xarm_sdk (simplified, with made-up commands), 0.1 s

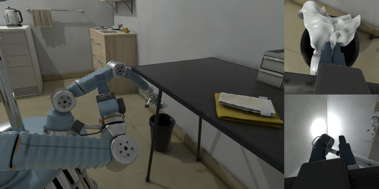R 449 -17 911, -57 61 55, -25 50 -83, 30. L 441 805 415, 32 50 -80, 84 -54 0, 6. Camera 741 -458 1104, -31 86 -41, 94 34 1
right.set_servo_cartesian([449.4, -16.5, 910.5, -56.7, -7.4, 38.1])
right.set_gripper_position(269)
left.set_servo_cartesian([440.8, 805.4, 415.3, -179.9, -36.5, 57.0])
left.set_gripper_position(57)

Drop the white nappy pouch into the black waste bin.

right.set_servo_cartesian([449.6, -16.6, 910.4, -56.5, -7.5, 38.2])
left.set_servo_cartesian([443.0, 808.8, 363.2, -180.0, -34.9, 57.0])
left.set_gripper_position(39)
